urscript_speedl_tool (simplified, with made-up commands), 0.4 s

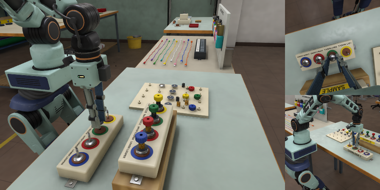R -143 335 513, 0 100 0, 26 0 96, 27. Base. Camera 1277, -2 46 89, 100 3 0

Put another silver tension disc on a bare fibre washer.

speedl(in_tool([0.001, -0.001, 0.021, 0.00, 0.00, 0.00]), a=5)
rq_move(212)
set_base([0.000, 0.000, 0.000])
